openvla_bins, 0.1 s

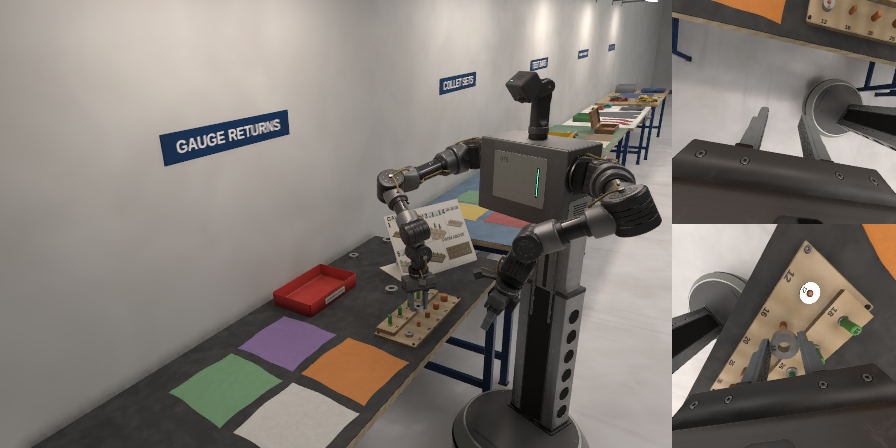R 292 292 1741, 6 94 34, -97 13 -20, 37. L 440 281 1413, -21 82 53, 62 -30 72, 42. Base. Camera 985, -5 -94 -34

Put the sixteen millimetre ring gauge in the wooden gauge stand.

129 132 130 128 128 128 67 128 128 128 128 128 128 98 128 128 128
